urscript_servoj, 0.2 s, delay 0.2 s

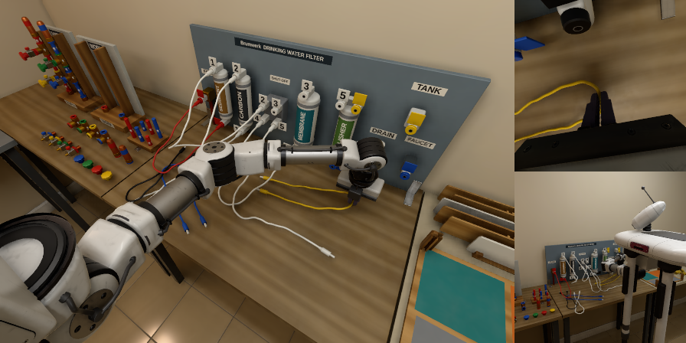R joints -10 80 84 72 -70 -87 -62, 838 -270 52, 18 -1 -98, 1 -100 1, 5. Torso joints 664. Base. Camera 294 -296 684, 57 39 -72, 54 -84 -4
servoj([-0.1822, 1.3937, 1.4711, 1.2637, -1.2194, -1.5208, -1.0777])
rq_move(244)
set_torso([0.664])
set_base([0.000, 0.000, 0.0000])

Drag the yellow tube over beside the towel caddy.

servoj([-0.1392, 1.5195, 1.3938, 1.3839, -1.3656, -1.6846, -1.2121])
rq_move(255)
set_torso([0.658])
set_base([0.000, 0.000, 0.0001])
